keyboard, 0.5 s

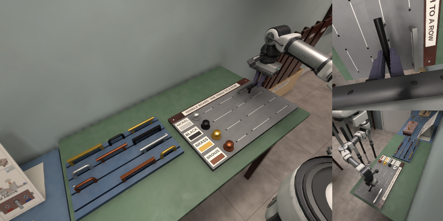R 398 492 631, -1 100 1, -54 -1 84, 11. Base. Camera 613, -6 71 70, 100 8 0

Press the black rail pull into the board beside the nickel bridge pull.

> d35 f46 w23 x11
